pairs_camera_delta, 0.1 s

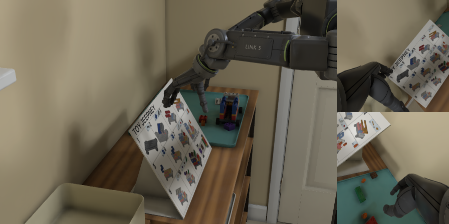R 118 -92 1712, 0 91 41, -100 4 -8, 16, tips 13 18 104, 13 57 105, 5 36 62, -8 34 55, -18 32 50. L 49 -17 1131, 1 91 41, 88 19 -44, 81, tips 13 10 103, 18 -89 104, 3 -90 105, -11 -90 102, -24 -88 86. Base. Camera 1570, -1 -91 -41

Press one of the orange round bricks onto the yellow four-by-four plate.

R: position x=-34 y=+27 z=-45 rotation rx=+0.0 ry=+0.4 rz=+0.1 grip=-5 thumb thumb_x=+0 thumb_y=+7 thumb_z=-1 index index_x=+0 index_y=-3 index_z=-1 middle middle_x=+0 middle_y=+0 middle_z=+0 ring ring_x=+0 ring_y=+0 ring_z=+0 little little_x=+0 little_y=+0 little_z=+0 | L: position x=+0 y=+0 z=+0 | base forward=+0 left=+0 turn_left=+0.0
